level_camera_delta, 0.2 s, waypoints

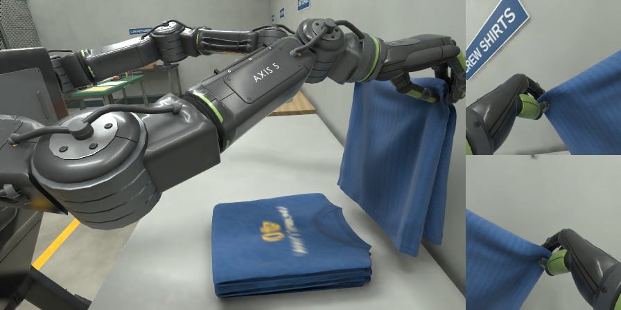R 309 113 424, 63 76 12, 77 -64 1, 3, tips 12 43 122, 22 61 126, 4 61 127, -13 52 122, -27 53 109. L 292 117 656, 64 77 -1, -77 63 -11, 0, tips 19 -44 122, 20 -62 126, 3 -57 125, -12 -53 121, -27 -54 109. Base. Camera 503, -3 41 91, 100 8 0

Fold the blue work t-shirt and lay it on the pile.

R503511500501500500497t507526487i498479492m500486493r500499499l500500500 L503511501500500499499t501476487i500522491m501508496r500500500l500500500 B500500500
